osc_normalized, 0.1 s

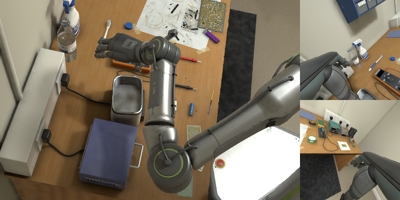R 688 -495 183, 0 0 -100, 100 0 0, 114, tips 18 -13 147, 25 124 148, 5 125 149, -15 125 145, -33 123 122. L 516 535 228, 20 -3 -98, -89 -42 -17, 111, tips 18 10 147, 25 -116 151, 5 -121 149, -15 -122 145, -33 -120 124. Camera -138 1027 1391, 35 -36 -86, -57 -82 11

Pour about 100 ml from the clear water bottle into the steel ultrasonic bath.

[0.000, 0.000, 0.000, 0.000, 0.000, 0.000, -1.00, 0.000, 0.000, 0.000, 0.000, 0.000, 0.000, 0.000, 0.000, 0.000, 0.000, 0.000, 0.000, 0.000, 0.000, 0.000, 0.040, 0.003, -0.018, -0.023, -0.042, 0.101, -0.93, 0.000, 0.000, 0.000, 0.000, 0.000, 0.000, 0.000, 0.000, 0.000, 0.000, 0.000, 0.000, 0.000, 0.000, 0.000]
